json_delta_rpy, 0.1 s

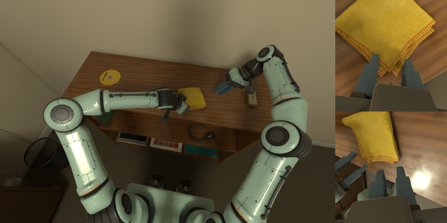R 468 -149 986, -12 52 -85, 24 -81 -53, 18. L 405 1 915, 46 -33 -83, -60 -80 -2, 37. Camera 21 12 1533, 48 9 -87, 18 -98 0

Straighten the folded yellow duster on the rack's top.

{"left": {"position": {"x": 1.1, "y": 0.3, "z": -0.6}, "rotation": {"roll": 0.0, "pitch": -0.2, "yaw": -2.6}, "grip": 0.37}}
